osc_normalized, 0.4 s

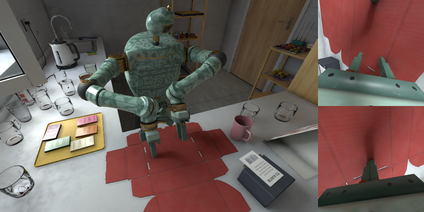R 680 -192 817, 34 0 -94, 94 -4 34, 0. L 651 -45 832, 57 -6 -82, -82 7 -57, 48. Base. Camera 1051 -296 1369, -75 26 -61, 34 94 -1

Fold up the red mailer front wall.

[-0.166, 0.067, -0.001, 0.005, -0.007, -0.073, 0.91, -0.116, 0.087, -0.029, -0.002, -0.001, -0.059, 0.13, 0.000, -0.001, -0.001]
